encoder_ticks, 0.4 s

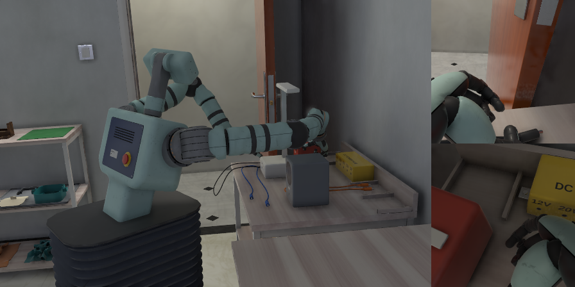R joints 99 54 -74 62 114 -68 106, 747 -163 62, -1 74 -67, 66 -50 -56, 37, tips 13 5 96, 12 74 96, 5 37 62. L joints 134 25 -129 102 -156 84 2, 650 30 39, 70 -38 -61, -47 -88 0, 12, tips 15 -22 90, 15 -57 92, 5 -37 63. Torso joints 94. Base. Camera -559 -1241 574, 58 77 -26, 78 -62 -6
3176,2657,1209,2756,3347,1278,3251,37,13,5,96,12,74,96,5,37,62,3575,2335,578,3211,269,3005,2074,12,15,-22,90,15,-57,92,5,-37,63,94,0,0,2048

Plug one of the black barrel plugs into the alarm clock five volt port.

3175,2656,1209,2754,3348,1278,3249,37,14,5,96,13,74,96,5,37,63,3558,2323,579,3183,268,2997,2072,12,15,-22,90,14,-57,92,5,-37,63,94,0,0,2048
